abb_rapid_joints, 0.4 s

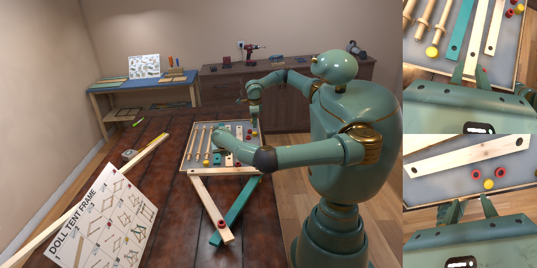R joints 104 74 -93 125 -123 112 15, 380 -326 123, 0 0 -100, 0 -100 0, 48. L joints 96 13 -97 74 -82 60 -51, 538 -75 97, -1 -61 -80, -100 -6 6, 27. Torso joints 339. Base. Camera 451 1037 825, 15 -87 -48, -99 -11 -12
T_ROB_R: MoveAbsJ [103.8,73.9,-93.2,125.2,-122.7,111.5,14.9], vmax, fine, tool0;
T_ROB_R: g_MoveTo 47.6;
T_ROB_L: MoveAbsJ [95.7,13.4,-97.1,73.8,-82.1,60.4,-50.9], vmax, fine, tool0;
T_ROB_L: g_MoveTo 26.9;
Set_torso [338.8];
Set_base [0.0,0.0,0.0];

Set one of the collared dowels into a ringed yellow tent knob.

T_ROB_R: MoveAbsJ [103.9,74.0,-93.3,125.2,-123.0,112.0,14.5], vmax, fine, tool0;
T_ROB_L: MoveAbsJ [90.4,3.3,-92.8,63.9,-80.7,55.0,-56.1], vmax, fine, tool0;
Set_base [0.0,0.2,0.0];
